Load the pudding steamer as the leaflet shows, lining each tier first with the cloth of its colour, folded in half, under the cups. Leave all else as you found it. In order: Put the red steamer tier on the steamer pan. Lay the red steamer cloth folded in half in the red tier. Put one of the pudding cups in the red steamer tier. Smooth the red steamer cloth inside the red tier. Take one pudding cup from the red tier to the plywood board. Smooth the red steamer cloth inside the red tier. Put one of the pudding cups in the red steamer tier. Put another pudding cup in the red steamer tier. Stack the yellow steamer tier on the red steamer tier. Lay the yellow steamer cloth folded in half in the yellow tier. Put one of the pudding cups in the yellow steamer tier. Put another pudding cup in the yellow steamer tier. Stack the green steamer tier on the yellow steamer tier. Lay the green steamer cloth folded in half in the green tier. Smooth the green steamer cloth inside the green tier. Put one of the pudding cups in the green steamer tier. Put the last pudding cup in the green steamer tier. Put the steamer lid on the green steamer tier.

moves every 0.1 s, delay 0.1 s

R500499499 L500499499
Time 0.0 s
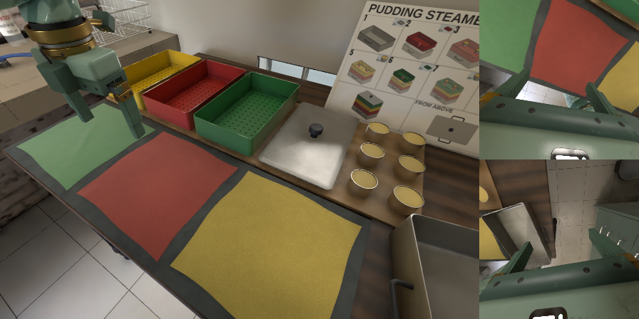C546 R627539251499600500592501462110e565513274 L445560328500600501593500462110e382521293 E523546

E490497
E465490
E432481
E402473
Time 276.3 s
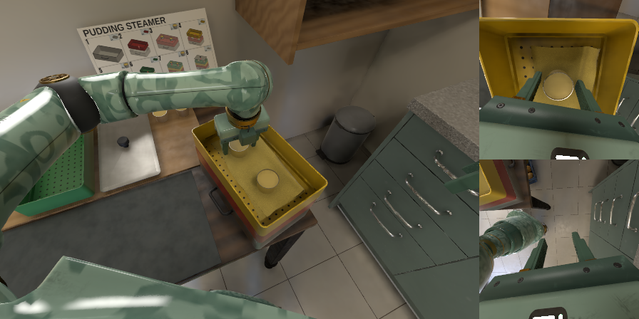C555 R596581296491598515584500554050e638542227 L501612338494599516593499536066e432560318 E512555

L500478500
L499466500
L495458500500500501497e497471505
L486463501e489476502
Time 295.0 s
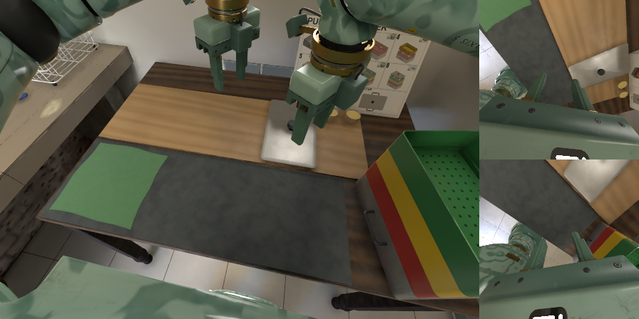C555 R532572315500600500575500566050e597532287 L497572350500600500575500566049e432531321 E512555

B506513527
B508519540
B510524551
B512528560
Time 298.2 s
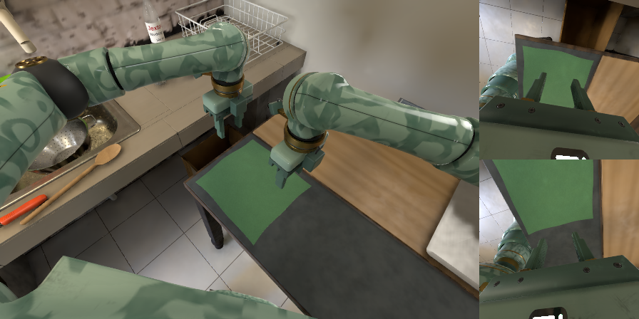C555 R529610312501600500575500566050e595562284 L495610349500600500575501567049e429555319 E512555

R497534497 L498534498501499500500e500524493
R498526498500500501500 L499526499
R499518498 L499518499
R500509499 L500508499
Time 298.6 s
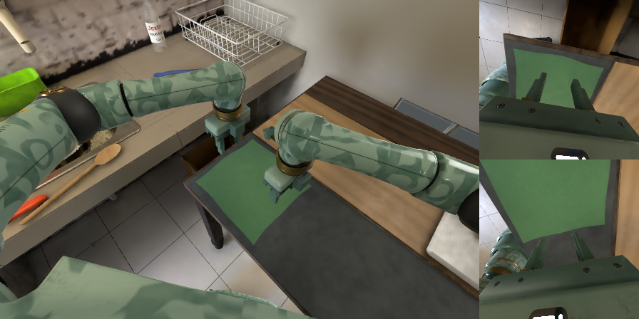C555 R528625311500600500574500567050e593573280 L494626348499600500574500567049e430565316 E512555

hold
hold
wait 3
R499500500 L499499500
hold
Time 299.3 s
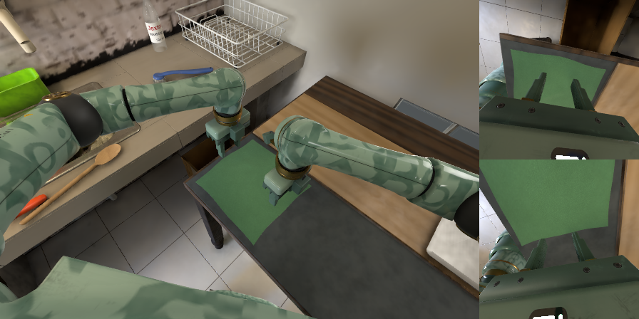C555 R528628311500600500574500567050e593575279 L494628348500600500574500567049e430566315 E512555

hold
hold
R500509499 L500509500
R500518499 L500519500
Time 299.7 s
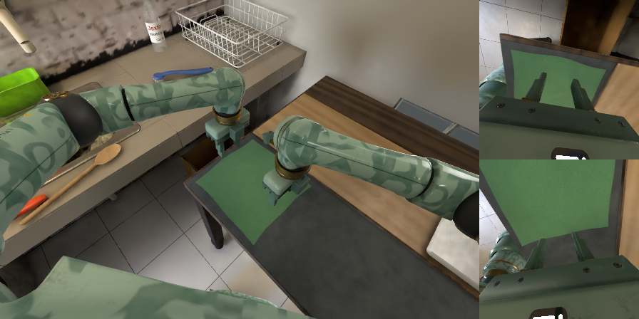C555 R528628311500600500574500567050e592575279 L494628348500600501574500567049e429566315 E512555

R500521500 L501522500
R500521500 L501521500
R500521500 L500521500
R500519499 L500520500500500499500
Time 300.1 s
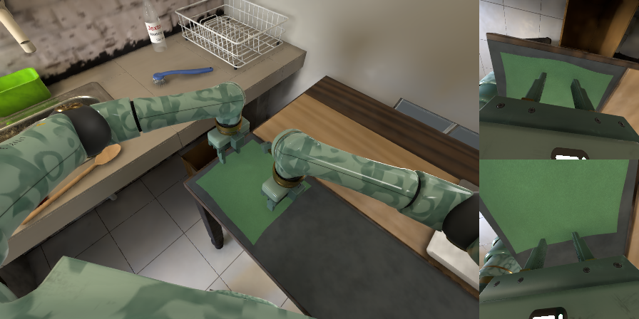C555 R528638311500600500574500567050e591580276 L494638349499600500574500567049e431571314 E512555

R500512500 L501513500
R500506500e498506496 L500506500
R500503499 L500503499
R500504499 L500504499
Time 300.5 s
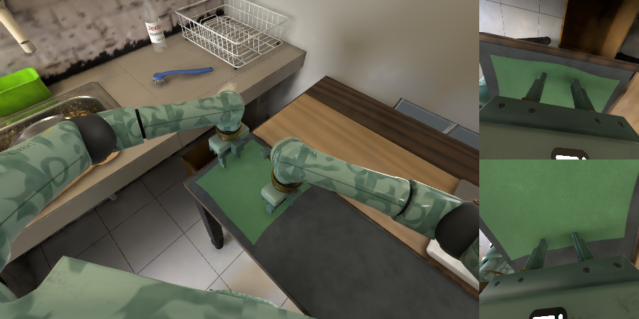C555 R528643311500600500574500567050e589583274 L494643349500600500574500567049e433574312 E512555

R500504500 L500504500
R500503500 L500504500
R500502499 L500503500
R500502499
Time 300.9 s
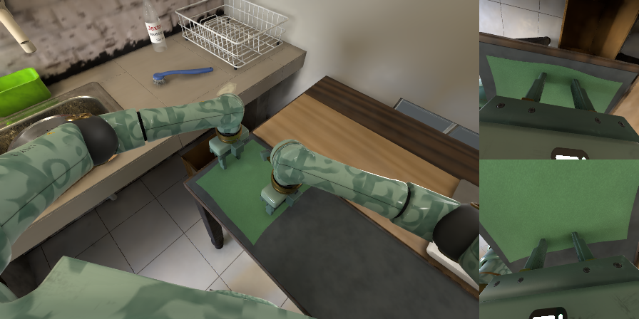C555 R528645311500600500574500567050e589585274 L494645349500600500574500567049e433575312 E512555

L500501499
hold
hold
R500502499500500500494 L500501499500500500494
hold
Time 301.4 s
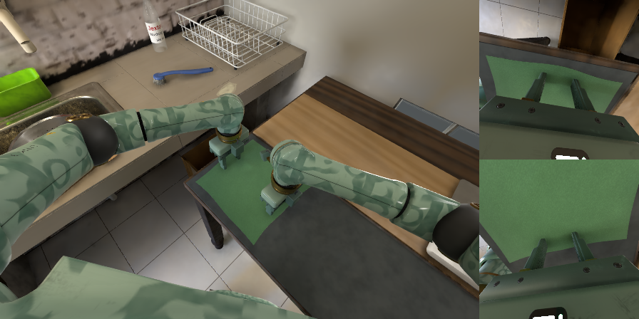C555 R528645312500600500574500567050e589585274 L494645349500600501574499567046e433575312 E512555

hold
hold
R500502499500500500492 L500501500499500500494
hold
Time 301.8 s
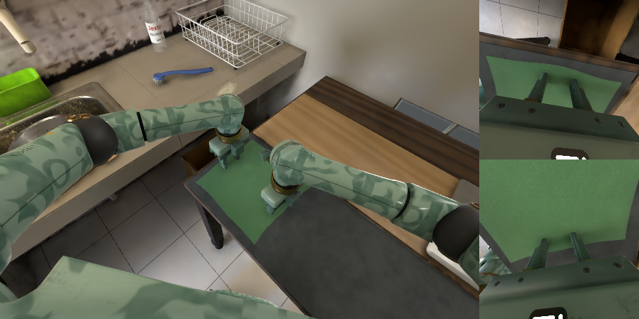C555 R528645312500600500574499567037e589585274 L494645349500600501574499567038e433575312 E512555

L500501499500500500497
hold
L499501499
R500502500499500500493 L499501499500500501495
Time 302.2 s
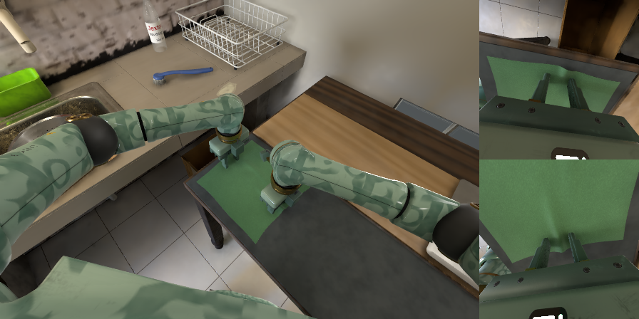C555 R528645312500600501574499567037e589585274 L495645349500600501574499567035e433575312 E512555

hold
hold
R500502499500500500493 L500501500499500500493
hold
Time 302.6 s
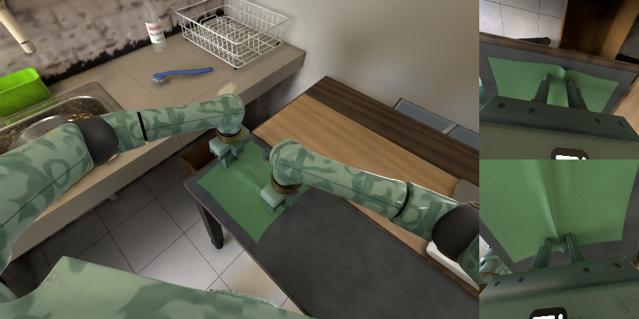C555 R528645312501600500574500567024e589585274 L494645349500600501574500567024e433575312 E512555

hold
L499502499
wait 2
L498502498
R500502499500500501496 L497501497499500501497
L496501497
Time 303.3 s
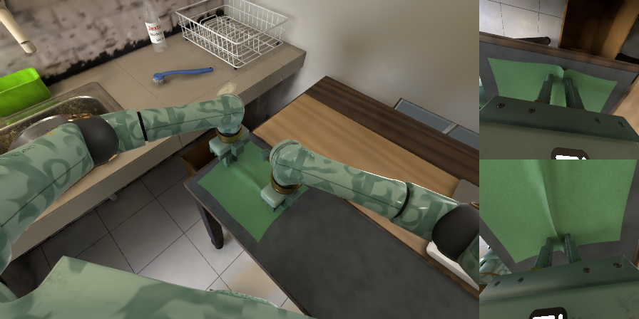C555 R528645312501600500574500567024e589585274 L494645349500600500574500567024e433575312 E512555

R500502499500500500496 L496502497499500501495
L496502496
R499502499500500500495 L495502496499500501496
L495501497
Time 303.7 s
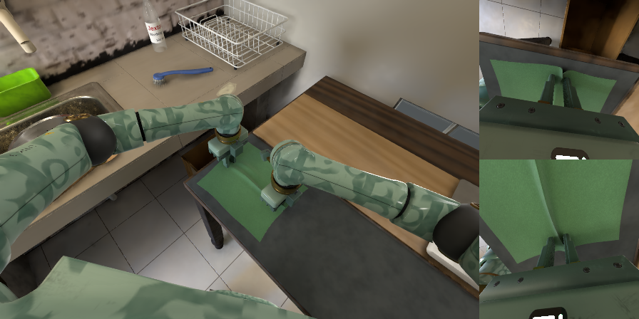C555 R528645312500600501574499567019e589585274 L493645348499600500574501567017e432575312 E512555

R500502499499500500496 L495501497500500501496
L496502497
R500501499500500500497 L496501497500500500497
L496501497
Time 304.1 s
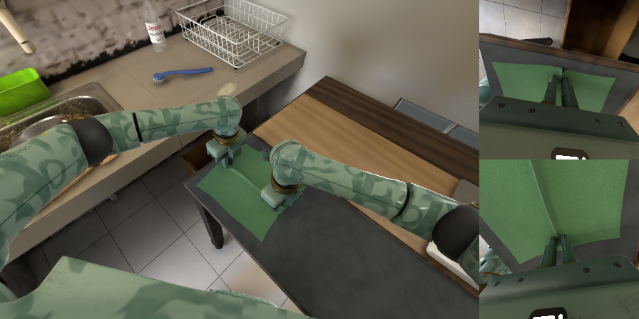C555 R528645312500600500574500567011e589585274 L492645347499600500574501567011e431575312 E512555

R500501499500500500497 L496501497499500501497
L496501497
L496501497500500500500
L496501498501500499500
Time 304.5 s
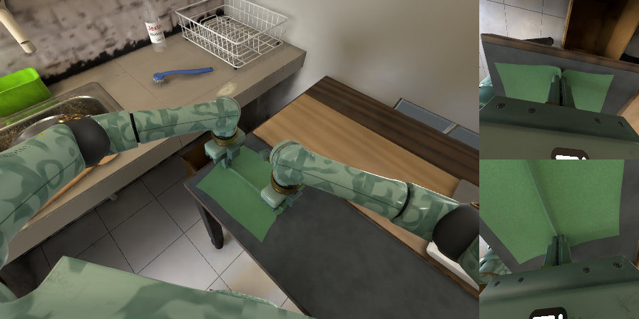C555 R528645311500600500574500567002e589585274 L491645346499600499574501567002e429575311 E512555

hold
hold
L499502500
hold
hold
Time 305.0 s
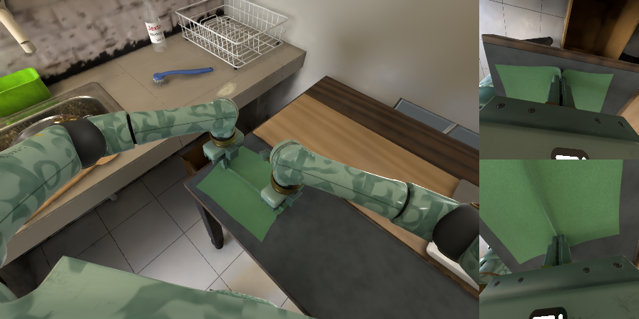C555 R528645312500600500574500567002e589585274 L491645345500600500574500567002e428575311 E512555

hold
R500497499 L499497500
R500492499 L499492500
R500485499500499500500 L499485501500499500500
R500480499 L500479500
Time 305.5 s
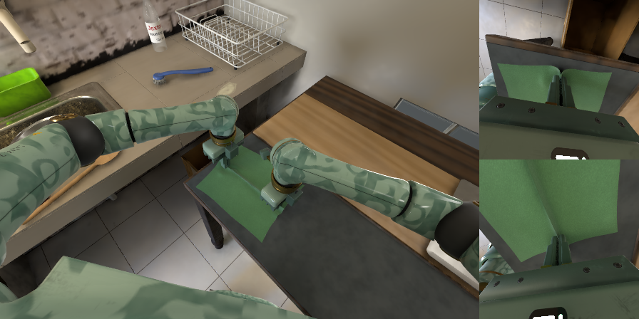C555 R528642311500600500574500567002e589584274 L491643345500600500574500567002e428574311 E512555

R499479499500499500500 L500478500500499501500
R500479499 L500479501500499501500
R500479499499499500500 L500479501500499500500
R500479499 L501478500500499500500
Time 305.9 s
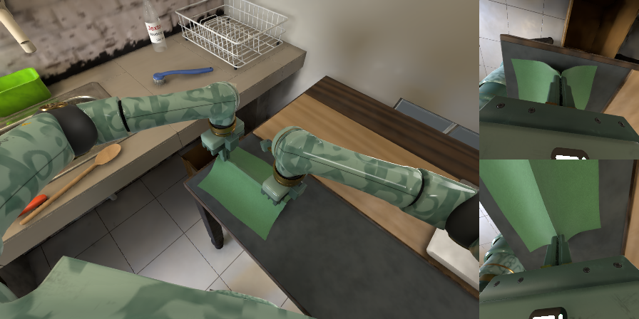C555 R528633311500600501573500568002e591579277 L491633346500600500573500569002e426570313 E512555

R500479499500499500500 L500478500500499500500
R499479499 L500478500500499500500
R499479499499499500500 L500479500
R499479499 L501480501
